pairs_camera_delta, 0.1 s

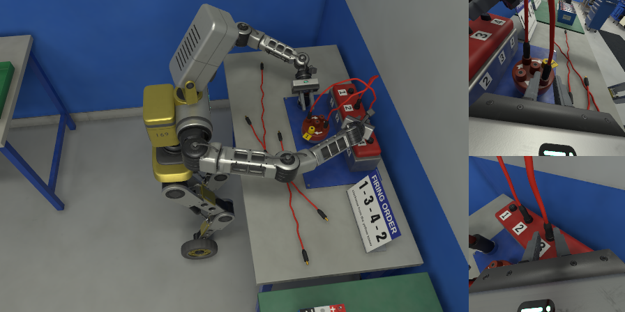R 516 -143 1484, 48 -34 81, 84 44 -31, 26. L 313 -205 1567, 11 98 -14, -99 10 -6, 26. Base. Camera 2168, -1 -55 -84

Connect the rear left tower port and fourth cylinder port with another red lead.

R: position x=-36 y=+18 z=-15 rotation rx=-3.5 ry=-1.7 rz=-0.7 | L: position x=-14 y=-37 z=+19 rotation rx=+3.5 ry=+0.3 rz=+0.4 | base forward=+0 left=+0 turn_left=+0.0
